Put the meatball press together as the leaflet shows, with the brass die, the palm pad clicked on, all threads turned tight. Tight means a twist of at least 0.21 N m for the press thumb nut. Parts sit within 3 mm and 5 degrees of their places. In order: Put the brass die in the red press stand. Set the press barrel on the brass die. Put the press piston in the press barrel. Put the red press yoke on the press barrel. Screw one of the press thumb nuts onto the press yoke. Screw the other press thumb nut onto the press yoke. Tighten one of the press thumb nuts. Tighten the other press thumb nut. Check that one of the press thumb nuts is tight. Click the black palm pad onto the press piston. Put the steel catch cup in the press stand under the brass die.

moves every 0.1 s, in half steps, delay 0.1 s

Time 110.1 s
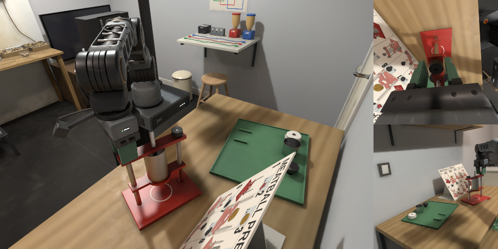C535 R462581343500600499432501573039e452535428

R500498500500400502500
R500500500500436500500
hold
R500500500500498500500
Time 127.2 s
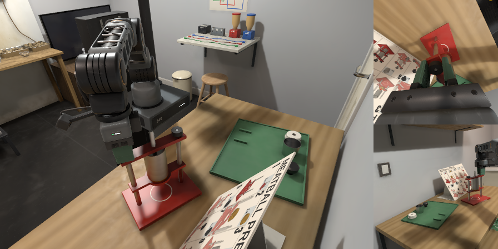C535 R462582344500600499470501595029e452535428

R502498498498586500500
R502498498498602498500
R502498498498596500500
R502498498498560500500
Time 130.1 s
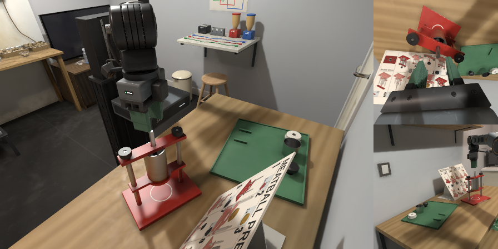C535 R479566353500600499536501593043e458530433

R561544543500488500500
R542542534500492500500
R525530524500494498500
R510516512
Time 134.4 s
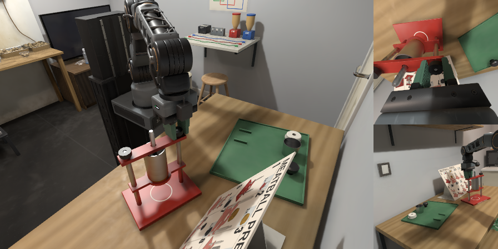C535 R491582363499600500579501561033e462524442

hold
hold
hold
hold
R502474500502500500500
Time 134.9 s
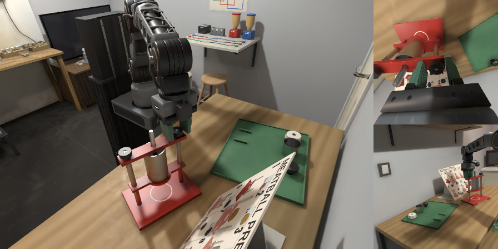C535 R491582363499600500579501561042e462524442

R502448500502498502522
R501432494498494502500
R500430486492492503500
R500452472483486508500
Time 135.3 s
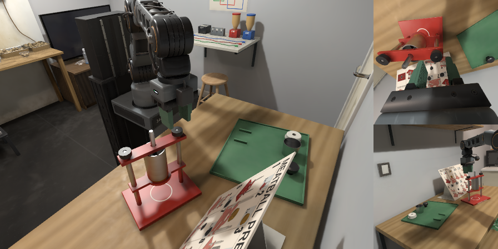C535 R491570362498600498577502563045e462524442

R500480460476480511500
R501494454474478512500
R502494454474476514500
R506492456474476514500
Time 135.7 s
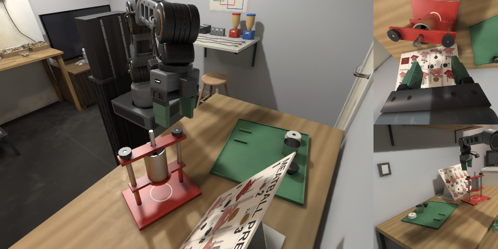C535 R491566353492598480566520572064e463525442

R506490456474476514500
R506488456476474515500
R510488459476474515500
R512486461475474517500
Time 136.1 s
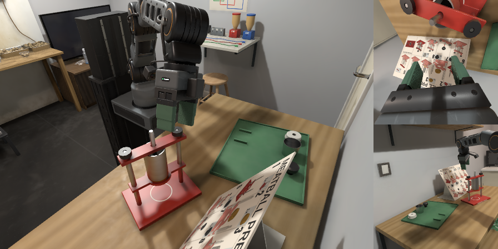C535 R493563344487591460548541578064e465526441

R513484463475474517500
R515482464477474517500
R517482468477476517500
R519482468477474517500
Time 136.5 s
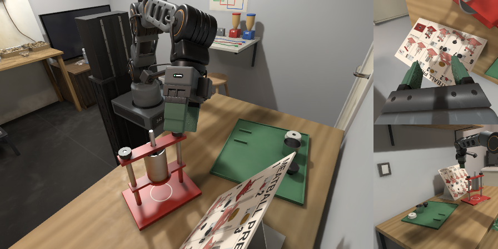C535 R496560336486580442526560576064e467526441

R520482471479474517500
R522480471479474519500
R526480473479474519500
R527480478479474517500
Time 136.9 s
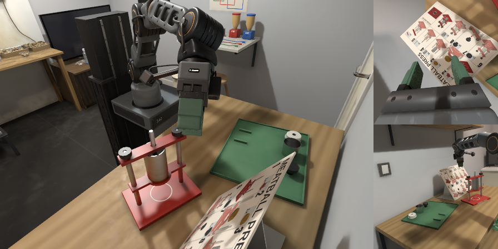C535 R501555329489568427503573568064e468527441

R529478480479474517500
R531478482481474520500
R533478482481474522500
R534480485481474520500
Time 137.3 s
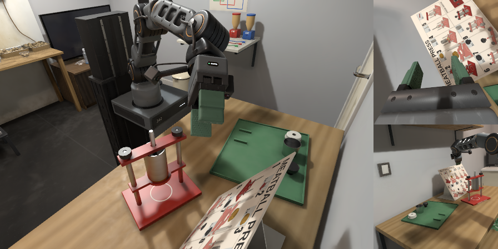C535 R508551325496555416479581554064e469527441

R536480487481474520500
R538480491481474520500
R541480494481474520500
R541482496481474520500
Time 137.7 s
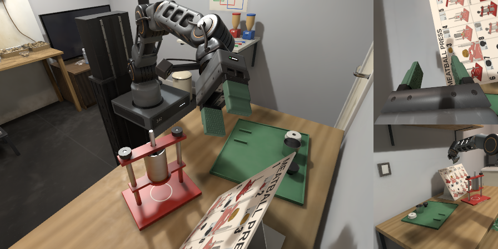C535 R516546323506542409457583536064e471528441

R541484496481474522500
R543486498483474522500
R544488502483474520500
R546492504483474520500
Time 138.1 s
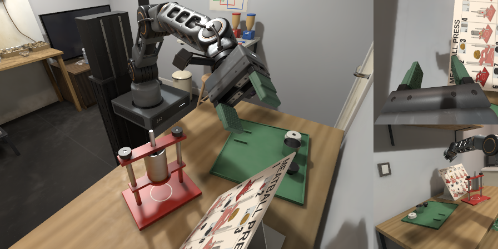C535 R526543322519531407439578514064e472528441

R548494507483474522500
R547498509483474522500
R547500511483474522500
R547502513483474522500
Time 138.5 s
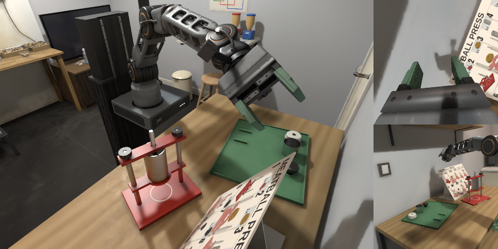C535 R536542324533523408427567490064e474529442

R548506515485474520500
R548512519485472520500
R546514519487474522500
R534514515490480517500
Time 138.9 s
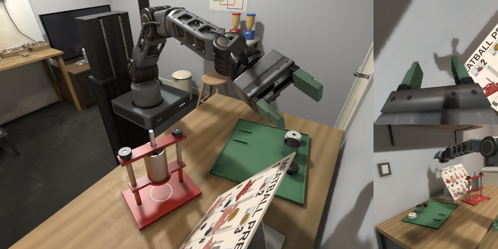C535 R547544328548518414421552467064e475530441

R523510509495486509500
R515510508497490508500
R515508508495492507500
R515506508495492507500
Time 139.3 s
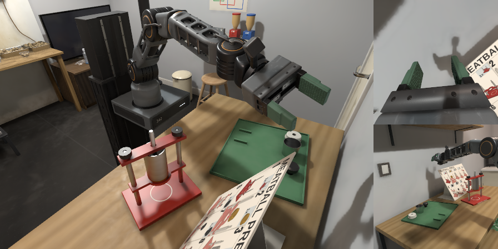C535 R551547331555519419421544457064e476531441

R517510510495490507500
R528522518492482513500
R539538526489476519500
R542550530489472523500
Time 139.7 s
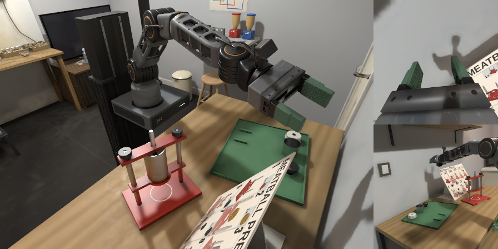C535 R557550334562519424423534446064e477531441

R542560534491472523500
R537574538495472523500
R535586539497470524500
R530594543499470524500
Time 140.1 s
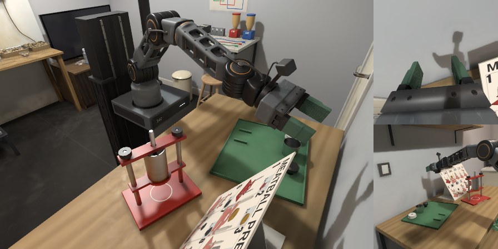C535 R565565342573527437432517428064e479533440

R528596546501470524500
R523594552501470522500
R518596555501470522500
R514594559501468520500
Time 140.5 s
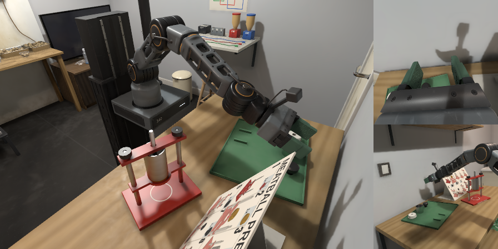C535 R571586353580540455449506414064e482537439

R512592560501466520500
R507588562501468518500
R504580559504472517500
R501562549504476513500
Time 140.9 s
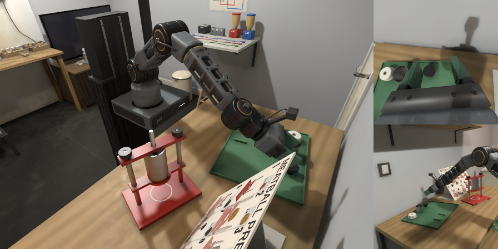C535 R573606366581552475470500405064e485540437

R499540532503484508500
R498520516501492504500
R499506504
R500500500
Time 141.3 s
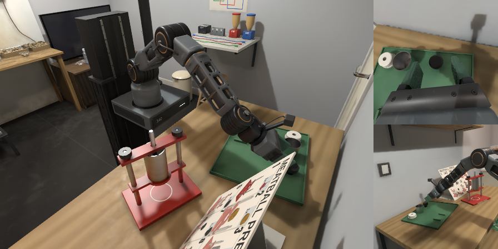C535 R573613372581557484480500402064e486542437

hold
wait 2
R514516498
R531534498
R539546495500500502500
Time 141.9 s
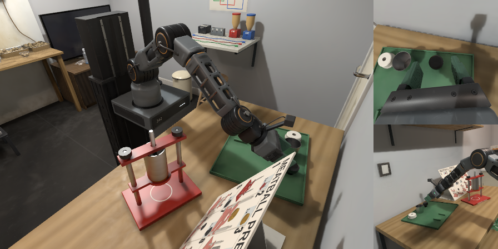C535 R574614372581557484480500402064e487543436

R537544493
R529534494
R521524497
R510512499
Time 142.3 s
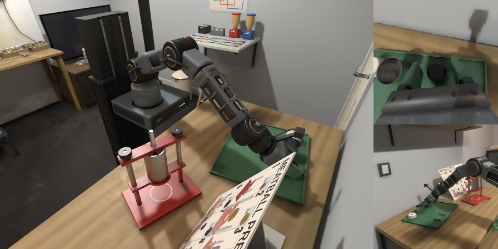C535 R582624371580558484480500402064e492553434

hold
hold
R500498498500500500460
R500500498500500500460
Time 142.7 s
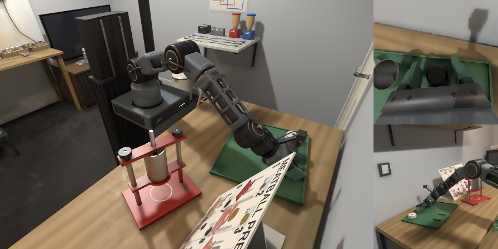C535 R583625371580558484480500402064e493555434

R500500500500500500460
R500500500500500500460
R500498500500500500460
R500500500500500500460
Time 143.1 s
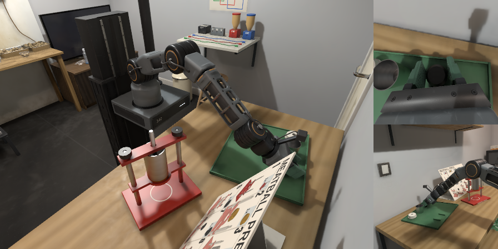C535 R583625371580558484480500402043e493555434

R500500500500500500490
R500500500500500500490
R500500500500500500490
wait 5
R498476498
R493450495500502500500
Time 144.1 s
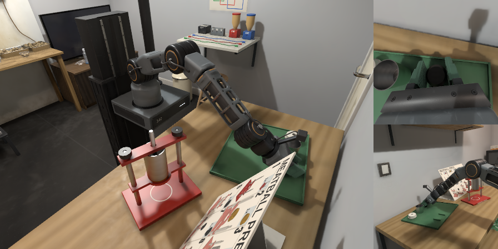C535 R583625371580558484480500402041e493555434

R470434484500504500500
R449434473500508500500
R432432466500510498500
R424436465500512498500
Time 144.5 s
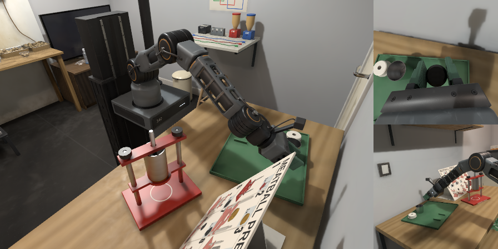C535 R575611366580557480476500403041e488547435

R420436466500512500500
R419436472500512500500
R418434478500512500500
R418436482502510500500
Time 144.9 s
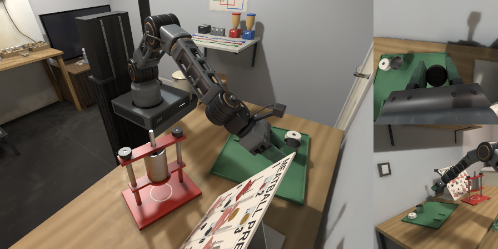C535 R558596359578556473467500406041e478535437

R417436486500510500500
R417436490500512500500
R414436496500512500500
R413438500500512500500
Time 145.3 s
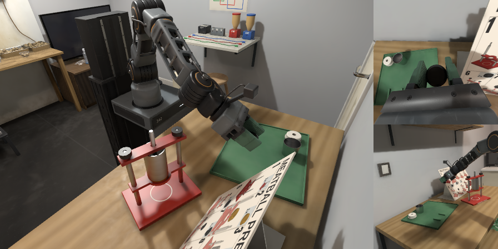C535 R539582357575556466459500409041e468525443

R413440504500514500500
R412442510500514502500
R409448515502514502500
R406456521502514500500
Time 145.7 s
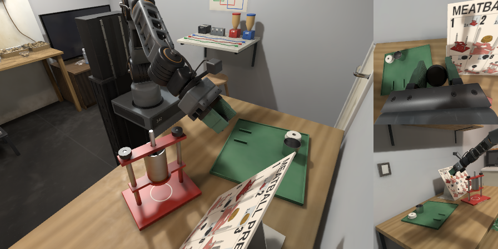C535 R520569358571556458450500414041e458516453

R403464529500516500500
R404474535500516502500
R410488540502516502500
R415500541502514500500
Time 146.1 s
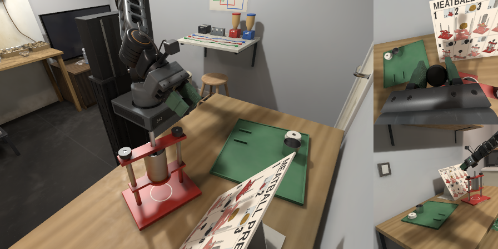C535 R498562364566557450440500420041e450510466

R437506533502512500500
R460506525502508502500
R480504511500504502500
R493502503
